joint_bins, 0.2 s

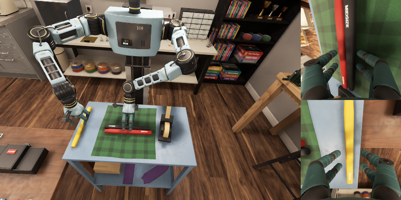R joints 87 49 -109 90 -92 69 -50, 504 -259 52, 0 0 -100, 2 -100 0, 45, tips 19 -31 131, 19 30 131, -19 31 131, -19 -31 131. L joints 84 13 -118 97 -136 65 -76, 497 6 28, 53 -1 -85, -85 1 -53, 45, tips 19 21 131, 19 -40 131, -19 -41 131, -19 21 131. Torso joints 755. Base. Camera 921 107 696, -69 2 -73, -4 100 6

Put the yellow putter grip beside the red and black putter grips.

121 124 127 122 125 121 128 59 128 133 128 128 121 127 128 121 127 128 135 127 133 131 130 138 131 134 129 102 128 128 128 128 128 128 128 128 128 128 128 128 128 128 128 128
